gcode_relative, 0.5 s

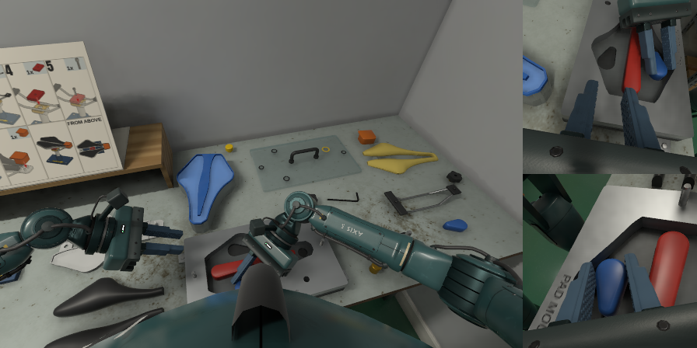R 299 39 868, -56 59 -57, 73 68 -1, 31. L 359 176 947, 20 -79 -58, -97 -25 0, 25. Base. Head 0 47. Camera 109 0 1420, 68 0 -73, 0 -100 0

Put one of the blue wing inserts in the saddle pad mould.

T1 G91 G1 X0.0 Y0.0 Z-3.5 A0.0 B0.0 C0.0 S46.1
